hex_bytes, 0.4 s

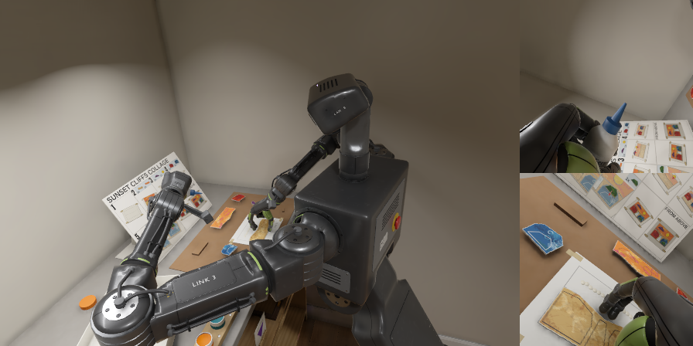R -59 750 1038, 0 100 -1, -93 0 36, 45, tips 15 17 124, 24 77 126, 7 77 125, -10 41 63, -22 39 57. L -293 465 846, -43 66 62, -30 54 -79, 5, tips 15 -33 124, 20 -55 125, 4 -52 124, -13 -52 121, -27 -60 109. Base. Camera 769, -4 44 90, 100 9 0

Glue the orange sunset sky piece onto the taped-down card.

7E483E74E8008008007EB7FF7E17FE80081B7FF80082580080180081080080280F800800800800800800FFF800800800800800800800800800800800800800800800800800800
